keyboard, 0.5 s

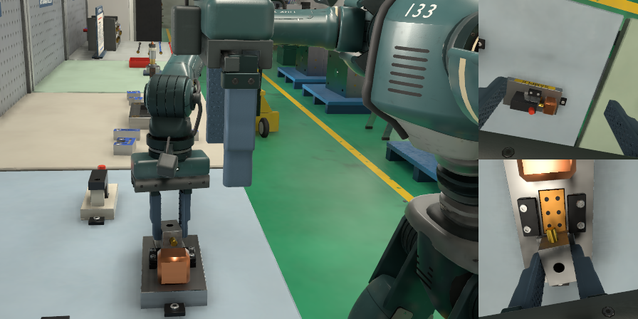R -95 364 808, -1 100 1, -96 0 -29, 30. L -6 129 455, 0 100 0, 16 0 -99, 110. Base. Camera 423, 1 29 96, 100 -3 0

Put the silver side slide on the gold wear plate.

R> s5 e3 x29
